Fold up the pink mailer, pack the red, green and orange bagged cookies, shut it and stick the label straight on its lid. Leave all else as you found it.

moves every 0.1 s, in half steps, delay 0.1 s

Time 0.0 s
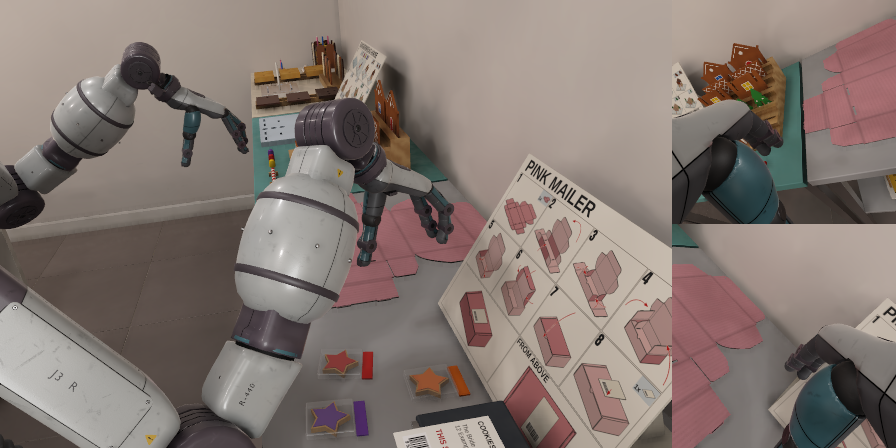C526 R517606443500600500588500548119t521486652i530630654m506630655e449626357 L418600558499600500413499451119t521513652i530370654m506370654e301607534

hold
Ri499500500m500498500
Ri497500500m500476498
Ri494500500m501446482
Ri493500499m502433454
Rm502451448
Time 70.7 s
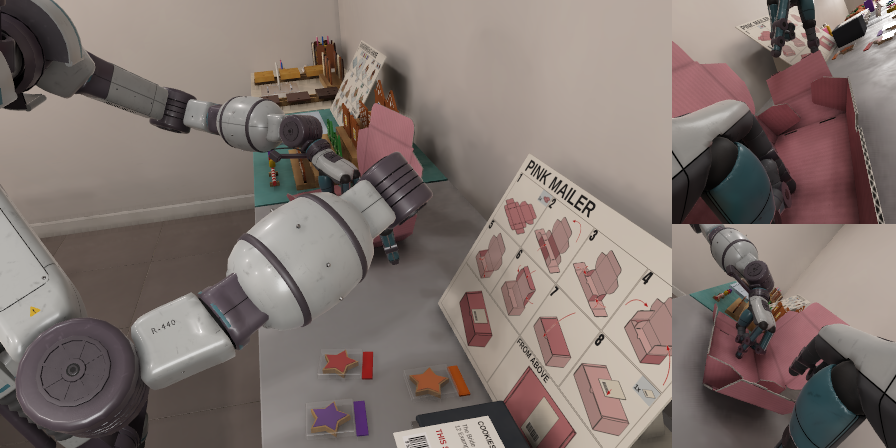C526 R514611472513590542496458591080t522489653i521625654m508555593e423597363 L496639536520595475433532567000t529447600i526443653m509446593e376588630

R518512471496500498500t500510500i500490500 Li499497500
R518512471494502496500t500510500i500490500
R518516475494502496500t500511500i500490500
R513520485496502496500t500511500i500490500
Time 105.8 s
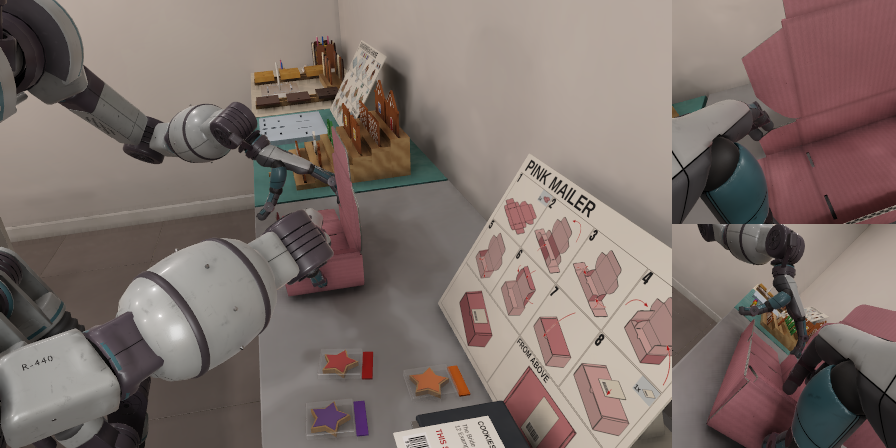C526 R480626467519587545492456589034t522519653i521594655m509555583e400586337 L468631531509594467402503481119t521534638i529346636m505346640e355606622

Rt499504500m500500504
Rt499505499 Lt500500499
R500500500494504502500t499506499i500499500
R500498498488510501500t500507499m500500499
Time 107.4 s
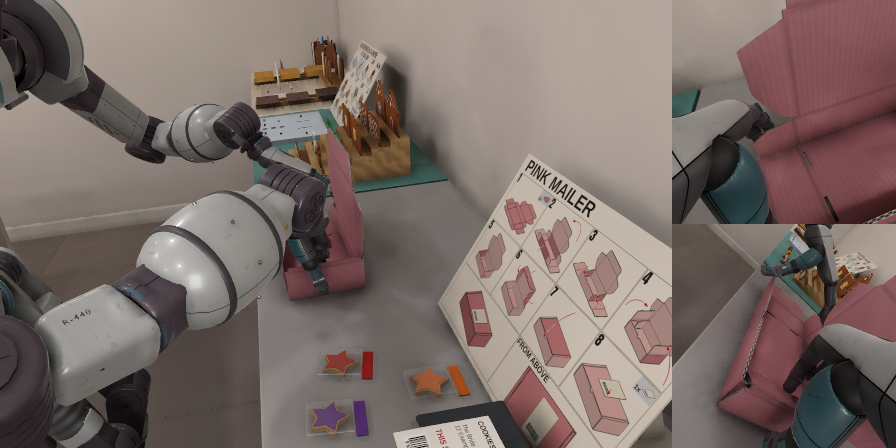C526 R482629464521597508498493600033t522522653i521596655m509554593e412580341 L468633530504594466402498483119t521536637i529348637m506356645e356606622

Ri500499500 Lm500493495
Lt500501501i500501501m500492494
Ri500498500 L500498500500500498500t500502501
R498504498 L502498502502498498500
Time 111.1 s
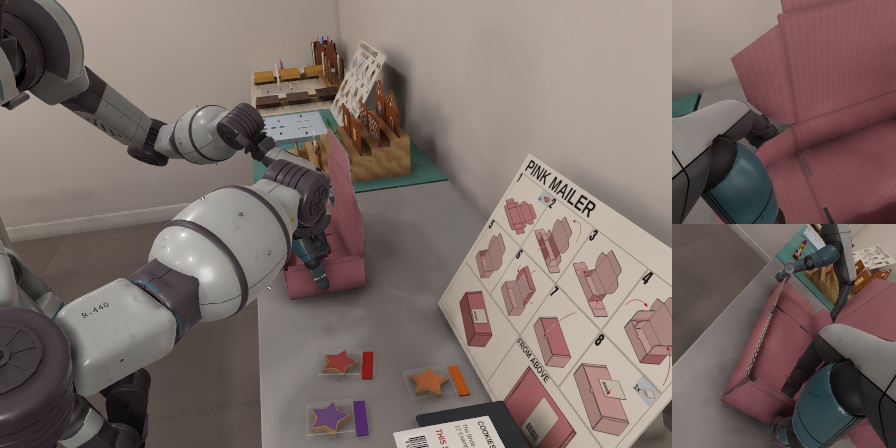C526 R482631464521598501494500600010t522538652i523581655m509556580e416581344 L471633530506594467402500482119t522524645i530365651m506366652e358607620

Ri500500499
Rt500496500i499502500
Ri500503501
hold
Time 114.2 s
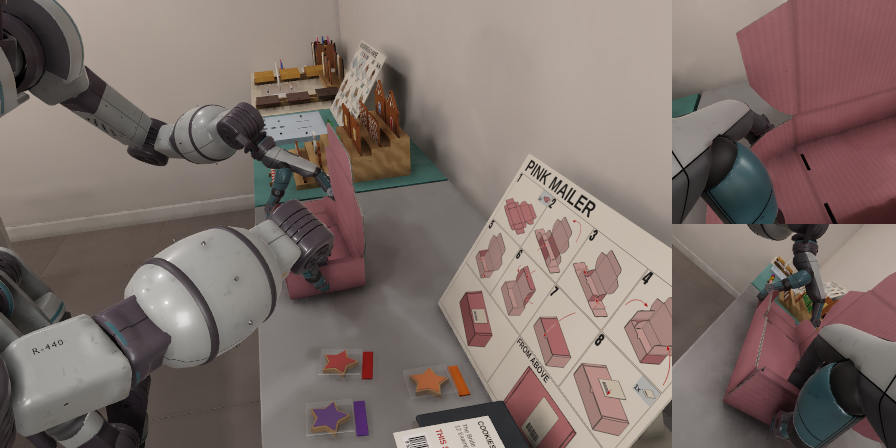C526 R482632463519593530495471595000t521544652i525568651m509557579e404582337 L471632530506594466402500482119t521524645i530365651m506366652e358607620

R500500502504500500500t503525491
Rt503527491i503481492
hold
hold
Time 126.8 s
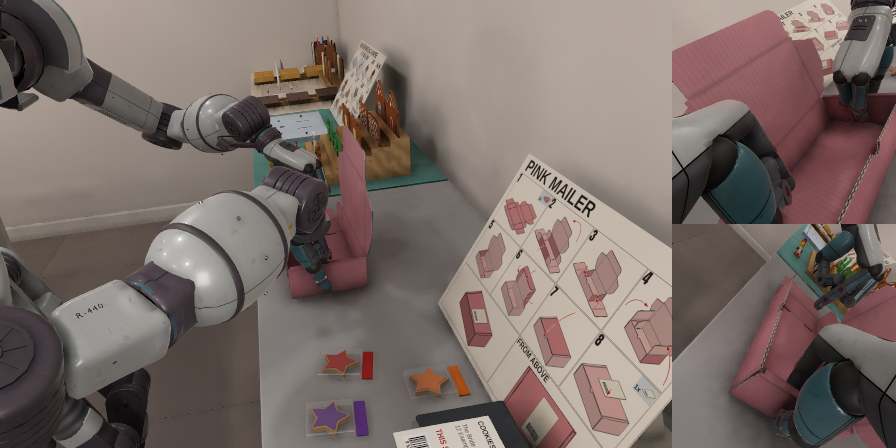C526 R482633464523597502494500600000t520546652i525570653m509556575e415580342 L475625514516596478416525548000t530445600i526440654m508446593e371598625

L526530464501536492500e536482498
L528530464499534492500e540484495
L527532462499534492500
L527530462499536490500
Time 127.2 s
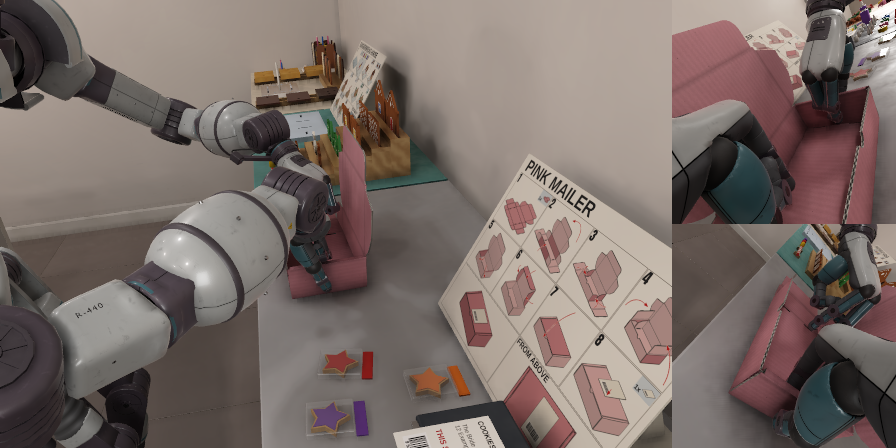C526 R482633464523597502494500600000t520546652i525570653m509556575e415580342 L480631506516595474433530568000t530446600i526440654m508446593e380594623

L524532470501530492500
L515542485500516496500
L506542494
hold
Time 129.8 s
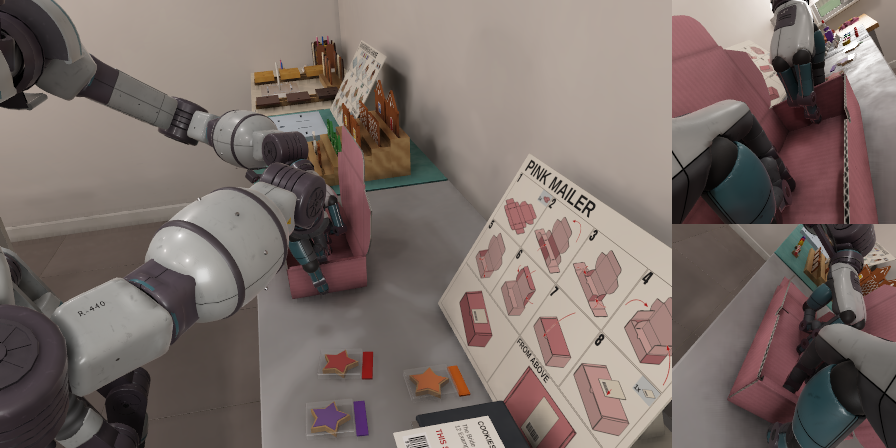C526 R481632464522598501496500600023t522527653i523588654m508553586e416580343 L483638502518594470445535576000t530446600i526441653m508446593e384595621

R506514500m500502512
R506492500m500503513 Li500499500
R508458501m500503513
R508432499502500502500m500503507
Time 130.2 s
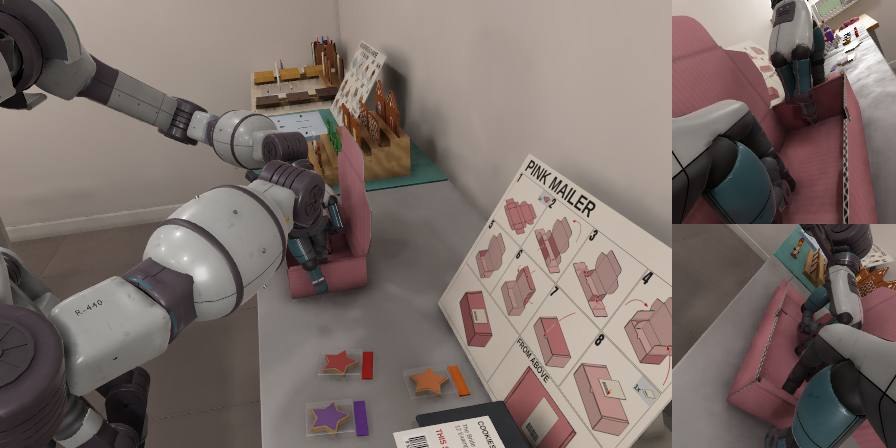C526 R481629464521598501496500600026t522526653i522590654m508554598e417578343 L483639502518594470445535576000t530446600i526441653m508446593e384595621

R507422492506500502500m500501497 Li499498501
R516438469514508507500m500501494
R528462440521516515500
R543482423525520520500m500499497 Li500499500
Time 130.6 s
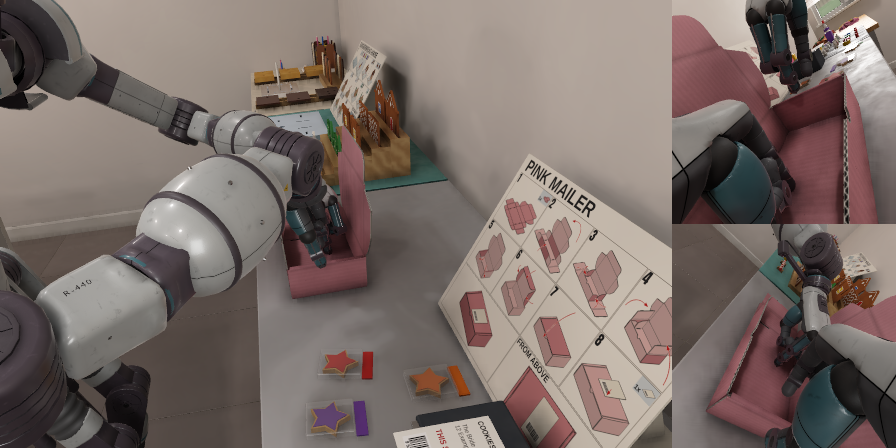C526 R483614461519598507500493600027t522526653i522590654m509556596e413572337 L483639502518594470445535576000t530446600i526440654m508446593e384595621

R557490422525520520500m500499498
R571496427523520518500m500499498
R583500431521520515500m500499498e489494491
R593506454517520515500
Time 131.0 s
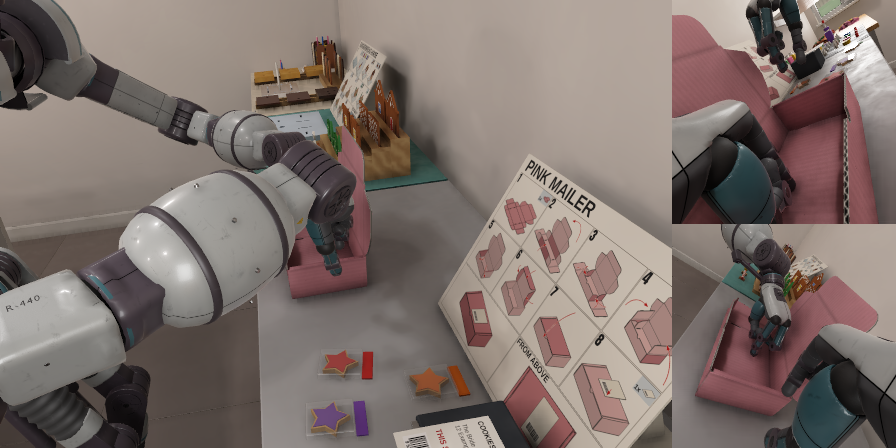C526 R492611447509597521514478597026t522526653i522590654m509555594e408569332 L483639502518594470445535576000t530446600i526441653m508446593e384595621

R601508489515520513500
R572510535509514509500
R523508572 Li499498501
R476504563500502498500
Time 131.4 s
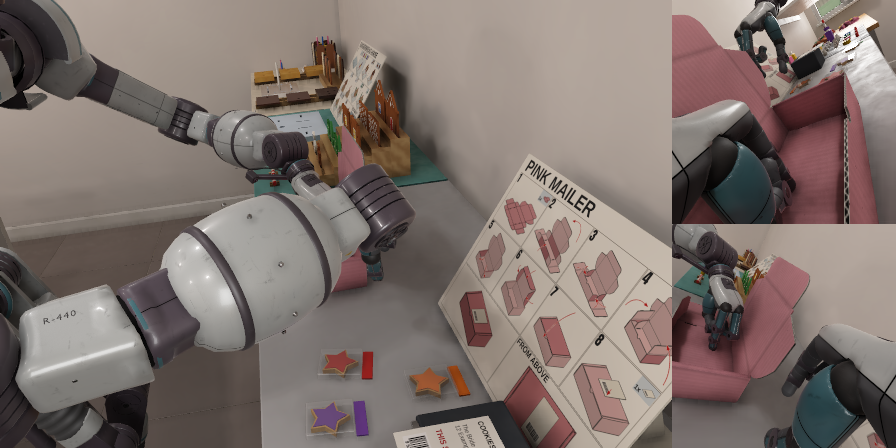C526 R509611444503595531529469591026t522526653i522590654m509555593e413574338 L483639502518594470445534576000t530447600i526442653m508446593e384595621

R446504525500504494500e468486472 Li499496501
R434506494501506492500e447470450
R431506487501504492500
R434508504499506488500 Li499495501
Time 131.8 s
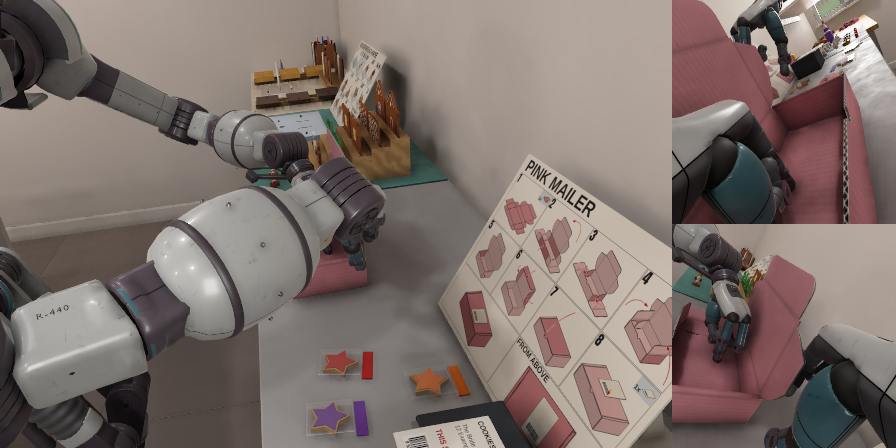C526 R500611451507595531530468590026t522526653i522590654m509555593e409572335 L483639502517594470445535576000t530446600i526441653m508446593e384595621

R438506526497510484500 Li499496501
R453506545497512480500i500498500
R476504557498514476500
R496506564496514474500e498566530 Li499495501
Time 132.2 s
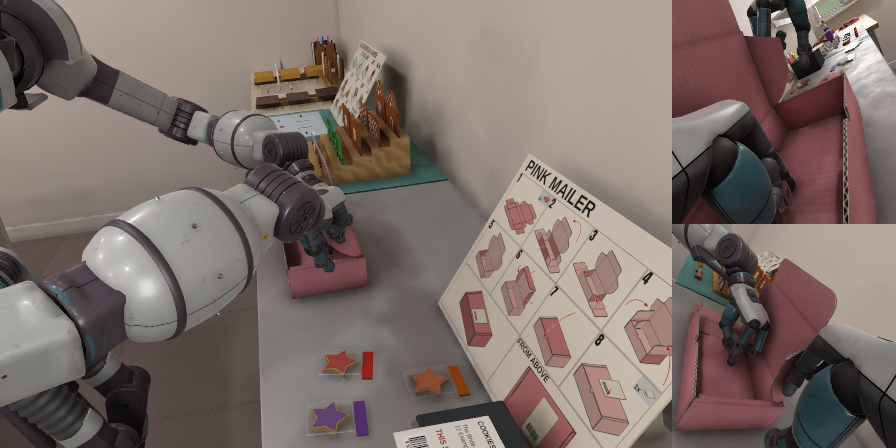C526 R487612456523593528534466588025t522526653i522589655m509555593e401569328 L483639502518594470445535576000t530446600i526441653m508446593e384595621

R511506569494516474500e503602552 Li499494501
R528508568494518476500
R544508559491516477500 Li499493501
R547506543491514481500i500502500 Li498493501
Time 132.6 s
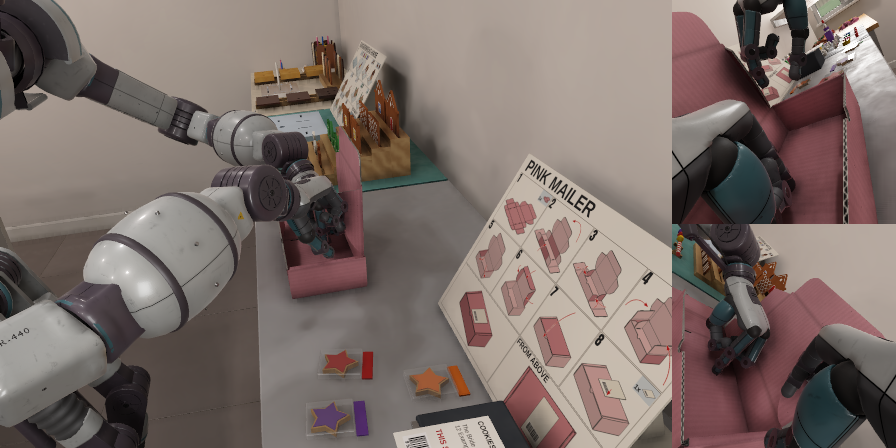C526 R489612468540589522537463585025t522526653i522588655m509555593e401584337 L483639502518594470445535576000t530446600i526440653m508446593e384595621

R530506524495508490500t500500501 Li498492502
Ri500504501
Ri499504501 Li498491502
Ri499505501 Li498491502
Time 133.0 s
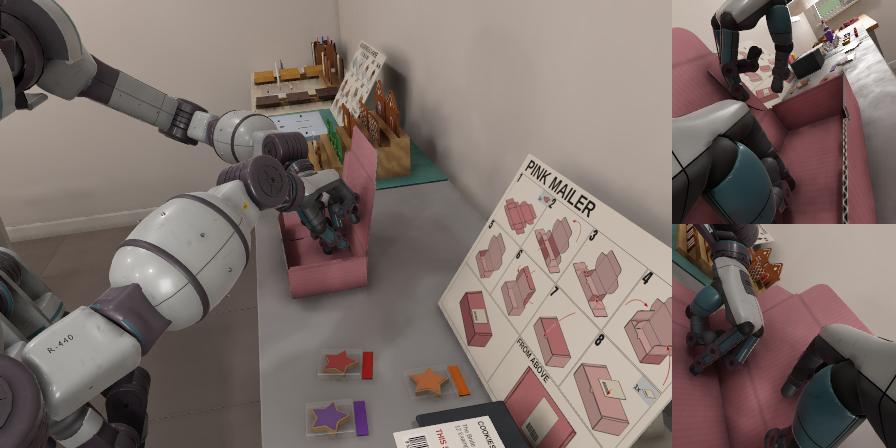C526 R495612473548586515539463584025t522526653i523588654m509555593e404594345 L483639502517594470445535576000t530446600i526440654m508446593e384595621

Li498489502
Ri499504500 Li498488502
Ri499504500
R498504494i499504500
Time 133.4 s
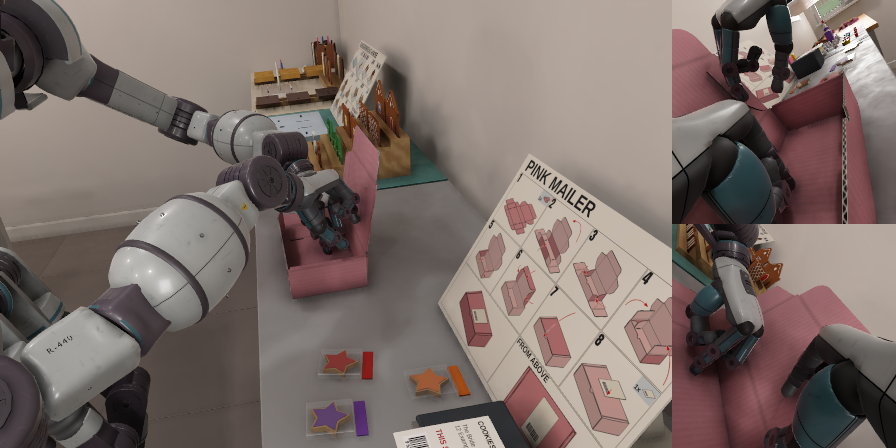C526 R495612473549586515539463584026t522526654i522589655m509555593e404594345 L483639502517594470445534576000t530446600i526439654m508446593e384595621

R479500477498498506500 Li498489502
R465498460497496512500i499503500 Li498489502
R467496448499494520500 Li498489502
R472496442498496526500i499500500 Li498487503
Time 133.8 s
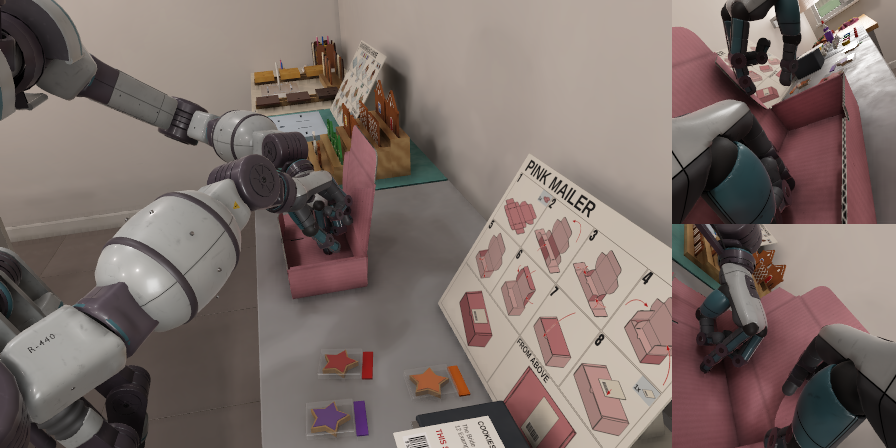C526 R489612468544589515539466585027t522526654i522593655m509555593e401585337 L483639502517594470445535576000t530446600i526439654m508446593e384595621

R470492440498498526500i500499500
R458488441498502524500i500498500
R444482442501506520500i500498500
R447484450501508514500i500498500 Li497487503
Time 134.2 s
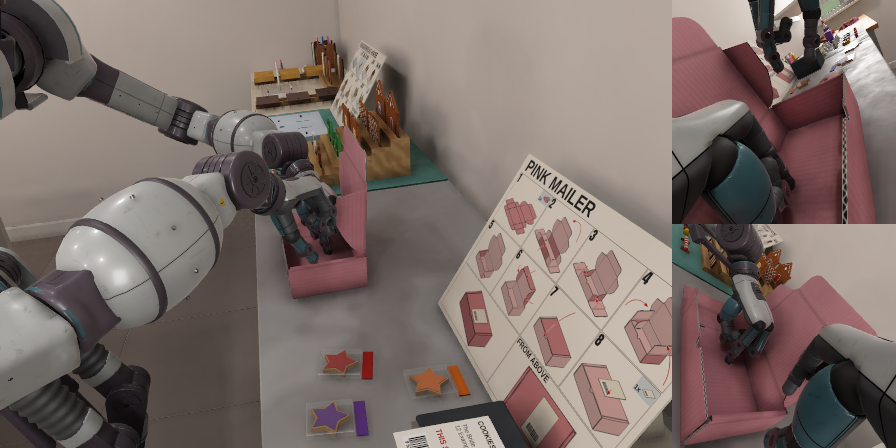C526 R481609457530594515543473586027t522526654i522592655m509555593e397573329 L483639502517594470445535576000t530446600i526439654m508446593e384594621

R472494472499506508500
Li497487502
Li498490502
R508504501
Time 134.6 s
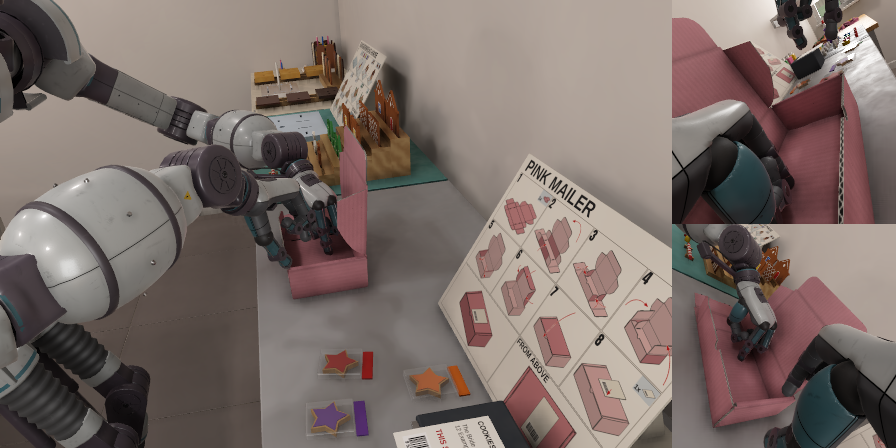C526 R472607451525596514548475584026t522526654i522591655m509555593e391563322 L483639502518594470445535576000t530445600i525437655m508446593e384594621

hold
hold
R506502496
hold
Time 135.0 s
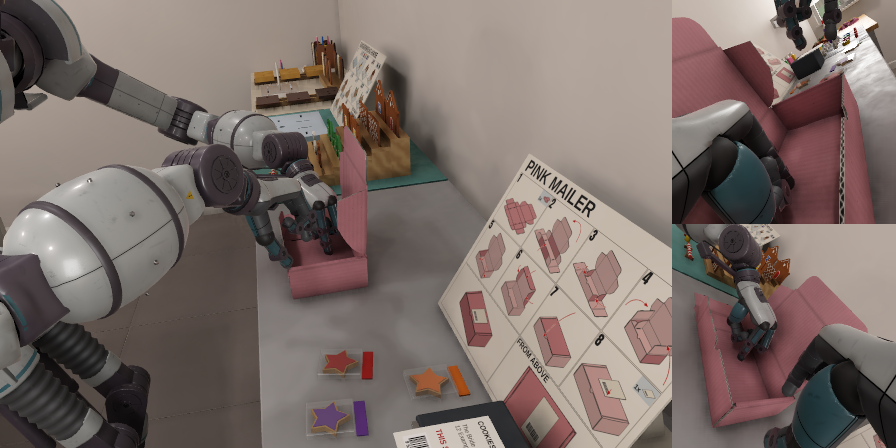C526 R473607451525596514548475584026t522526654i522591655m509555593e391563322 L483639502518594470445535576000t530445600i525437654m508446593e384594621

Li498490502
R506504498
hold
R506504502500500502500
R512510533507496509500 L504520498
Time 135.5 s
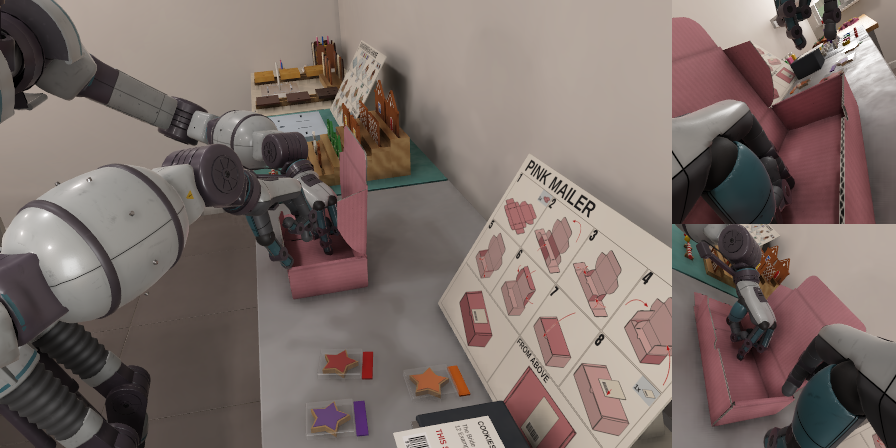C526 R473607450525596514548476584026t522526654i522591655m509555593e391563322 L483639502518594470445535576000t530445600i525438654m508446593e384595621

R521516574517490515500 L504502498
R530520596523488518500 L504470502504498504500
R527516600523488518500 L499432510502498506500
R514510569515492513500 L488416531503498510500i500502499
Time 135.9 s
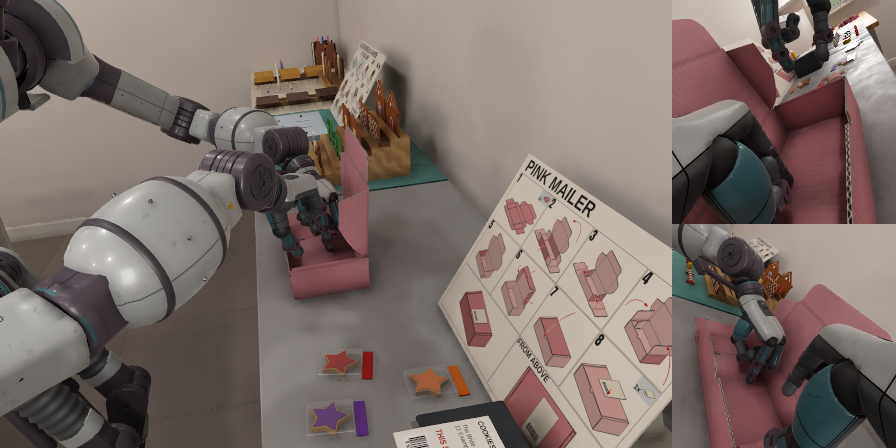C526 R478610469511595529545469584026t522526654i522591655m509555593e402580334 L484632503515595472444532576000t530445600i525433656m508446593e386592623

R500504528 L475424552507496516500i501506498
R496502502502500500500 L474432564507494520500
L474438566507492522500i500501500
L477462571502488526500
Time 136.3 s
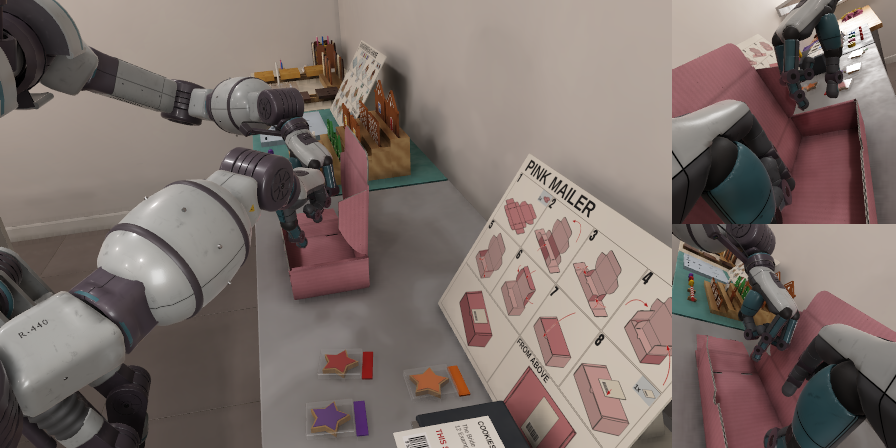C526 R477610473508594532544468584026t522526654i522591655m509555593e404582337 L479618514506597476438523575000t530446600i526440654m508446593e385583629

L483486575498484530500i500499500e470456536
L483502579496480530500i500501500
L483502579498480528500
L481504577498480530500
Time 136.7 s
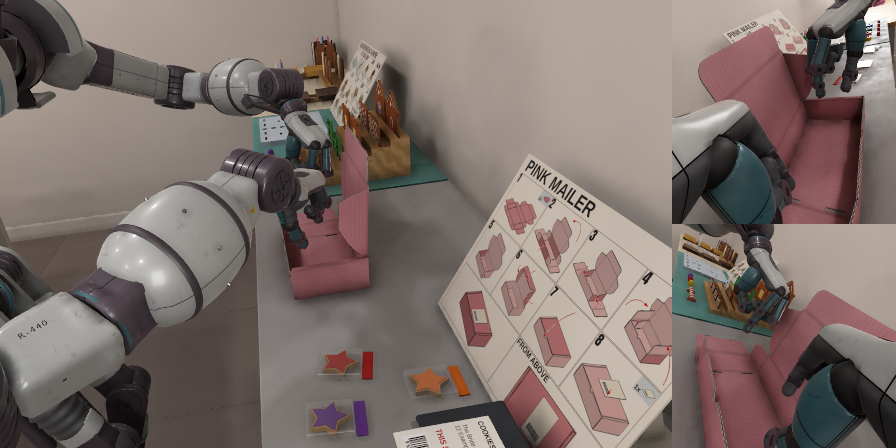C526 R478610473508594532544468584026t522526654i522591655m509555593e404582337 L474614532488596474424508565000t530445600i526440654m508446593e376572638

L481502575496480528500
L487504551499486520500
Li500501500
hold
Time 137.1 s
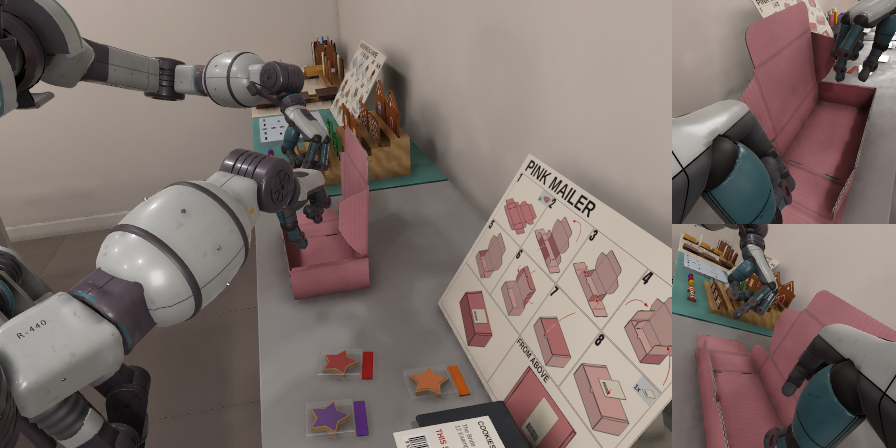C526 R477610473509594532544468584026t522526654i522591655m509555593e404582337 L470614542477593471418498557000t530445600i526440654m508446593e371568642

L502502498500500500500i500501500
R500502500
hold
hold
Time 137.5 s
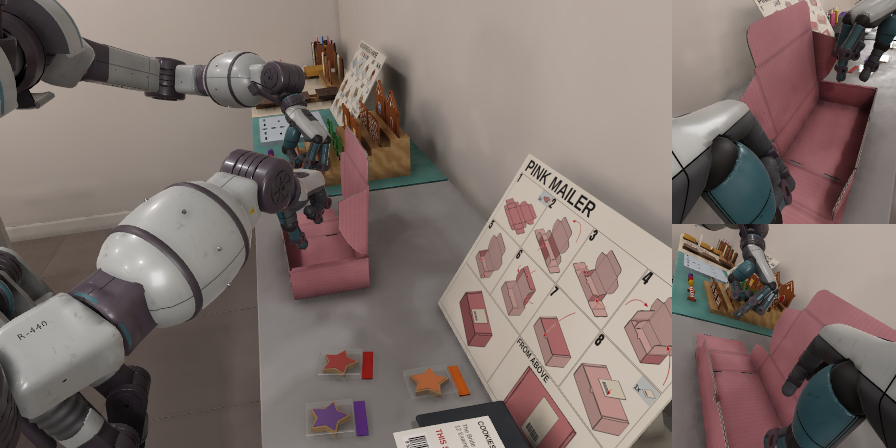C526 R478610473508594532544468584026t522526654i522591655m509555593e404582337 L471614542477593471418498557000t530445600i526440654m508446593e371568642

L498500500
R496500502 L496502500
L496502500
hold
